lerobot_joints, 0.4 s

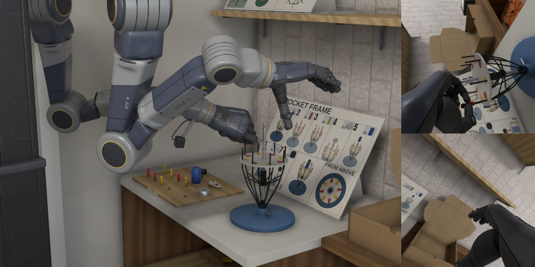R joints -74 15 135 137 45 -78 -46, 380 -360 377, 57 -9 -82, 81 -14 58, 96, tips 15 -12 123, 21 106 124, 4 106 125, -13 107 122, -28 104 102. L joints 29 19 -78 92 -15 -38 -26, 524 -31 208, 78 20 -59, -28 96 -5, 0, tips 17 -36 106, 19 -53 108, 7 -44 65, -10 -42 58, -22 -41 53. Torso joints 716. Base. Camera -487 -1110 597, 60 76 -24, 78 -62 0
{"right_j1.pos": -73.7, "right_j2.pos": 14.6, "right_j3.pos": 135.1, "right_j4.pos": 137.1, "right_j5.pos": 44.9, "right_j6.pos": -78.3, "right_j7.pos": -45.9, "right_grip.pos": 100, "right_thumb_x.pos": 15.0, "right_thumb_y.pos": -12.0, "right_thumb_z.pos": 123.1, "right_index_x.pos": 21.1, "right_index_y.pos": 105.7, "right_index_z.pos": 124.2, "right_middle_x.pos": 4.0, "right_middle_y.pos": 106.3, "right_middle_z.pos": 125.3, "right_ring_x.pos": -12.5, "right_ring_y.pos": 106.7, "right_ring_z.pos": 121.6, "right_little_x.pos": -28.1, "right_little_y.pos": 104.4, "right_little_z.pos": 102.2, "left_j1.pos": 29.2, "left_j2.pos": 18.9, "left_j3.pos": -78.2, "left_j4.pos": 91.6, "left_j5.pos": -15.1, "left_j6.pos": -38.1, "left_j7.pos": -25.7, "left_grip.pos": 0, "left_thumb_x.pos": 17.4, "left_thumb_y.pos": -35.7, "left_thumb_z.pos": 106.2, "left_index_x.pos": 19.3, "left_index_y.pos": -53.4, "left_index_z.pos": 107.9, "left_middle_x.pos": 6.7, "left_middle_y.pos": -44.5, "left_middle_z.pos": 65.1, "left_ring_x.pos": -9.9, "left_ring_y.pos": -41.7, "left_ring_z.pos": 58.2, "left_little_x.pos": -21.6, "left_little_y.pos": -41.2, "left_little_z.pos": 52.9, "t1.pos": 715.8, "forward.pos": 0.0, "left.pos": 0.0, "turn_left.pos": 0.0}

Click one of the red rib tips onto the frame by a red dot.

{"right_j1.pos": -73.8, "right_j2.pos": 14.6, "right_j3.pos": 135.0, "right_j4.pos": 137.1, "right_j5.pos": 44.9, "right_j6.pos": -78.3, "right_j7.pos": -45.8, "right_grip.pos": 100, "right_thumb_x.pos": 14.9, "right_thumb_y.pos": -12.0, "right_thumb_z.pos": 123.1, "right_index_x.pos": 21.1, "right_index_y.pos": 105.6, "right_index_z.pos": 124.2, "right_middle_x.pos": 3.9, "right_middle_y.pos": 106.3, "right_middle_z.pos": 125.3, "right_ring_x.pos": -12.6, "right_ring_y.pos": 106.7, "right_ring_z.pos": 121.6, "right_little_x.pos": -28.2, "right_little_y.pos": 104.3, "right_little_z.pos": 102.2, "left_j1.pos": 29.3, "left_j2.pos": 18.7, "left_j3.pos": -78.3, "left_j4.pos": 91.2, "left_j5.pos": -15.3, "left_j6.pos": -37.6, "left_j7.pos": -25.7, "left_grip.pos": 0, "left_thumb_x.pos": 18.4, "left_thumb_y.pos": -40.1, "left_thumb_z.pos": 104.1, "left_index_x.pos": 20.3, "left_index_y.pos": -48.4, "left_index_z.pos": 105.0, "left_middle_x.pos": 6.7, "left_middle_y.pos": -44.9, "left_middle_z.pos": 64.1, "left_ring_x.pos": -10.0, "left_ring_y.pos": -42.2, "left_ring_z.pos": 57.5, "left_little_x.pos": -21.4, "left_little_y.pos": -41.3, "left_little_z.pos": 52.3, "t1.pos": 715.7, "forward.pos": -0.1, "left.pos": -0.1, "turn_left.pos": 0.0}
